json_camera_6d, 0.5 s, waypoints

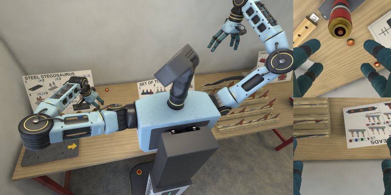R 400 -267 802, -5 68 73, -98 12 -17, 112, tips 19 -66 131, 19 66 131, -19 66 131, -19 -66 131. L -310 37 934, 9 48 87, -86 -41 31, 55, tips 18 35 132, 19 -36 131, -19 -35 131, -19 35 131. Base. Camera 922, 5 -68 -74
{"right": {"position": [0.400, -0.267, 0.802], "rotation": [0.201, 0.727, -0.657, -0.978, 0.116, -0.171], "gripper": 0.112, "thumb": [0.019, -0.066, 0.131], "index": [0.019, 0.066, 0.131], "middle": [-0.019, 0.066, 0.131], "ring": [-0.019, -0.066, 0.131]}, "left": {"position": [-0.310, 0.037, 0.934], "rotation": [-0.506, 0.775, -0.379, -0.858, -0.407, 0.314], "gripper": 0.055, "thumb": [0.018, 0.035, 0.132], "index": [0.019, -0.036, 0.131], "middle": [-0.019, -0.035, 0.131], "ring": [-0.019, 0.035, 0.131]}, "base": [0.000, 0.000, 0.000]}

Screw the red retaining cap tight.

{"right": {"position": [0.399, -0.268, 0.802], "rotation": [0.202, 0.726, -0.657, -0.978, 0.117, -0.171], "gripper": 0.112, "thumb": [0.019, -0.066, 0.131], "index": [0.019, 0.066, 0.131], "middle": [-0.019, 0.066, 0.131], "ring": [-0.019, -0.066, 0.131]}, "left": {"position": [-0.314, 0.039, 0.927], "rotation": [-0.987, 0.161, 0.017, -0.107, -0.732, 0.672], "gripper": 0.054, "thumb": [0.018, 0.036, 0.131], "index": [0.019, -0.036, 0.131], "middle": [-0.019, -0.036, 0.131], "ring": [-0.019, 0.035, 0.131]}, "base": [0.000, 0.000, 0.000]}
